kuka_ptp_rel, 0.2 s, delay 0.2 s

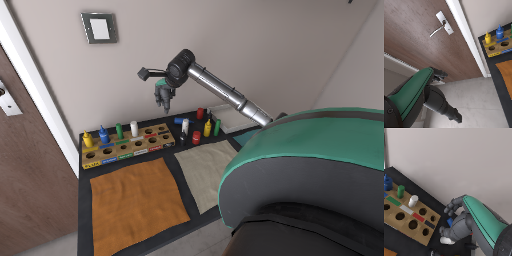R joints 23 62 -3 105 45 -81 36, 520 -445 162, 0 1 -100, 93 -38 0, 36, tips 15 21 125, 24 72 125, 6 72 125, -10 40 66, -22 39 59. L joints 73 39 -65 124 43 -98 71, 461 64 192, 0 0 -100, -100 0 0, 96, tips 15 12 123, 21 -106 124, 4 -106 125, -13 -107 122, -28 -104 102. Torso joints 258. Base. Head -50 35. Camera 104 -68 522, 45 -63 -63, -76 -64 8

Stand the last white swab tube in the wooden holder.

R: PTP_REL {A1 -7.64, A2 0.56, A3 8.19, A4 -0.37, A5 1.48, A6 1.03, A7 -2.69}
R: GRIP(36.2)
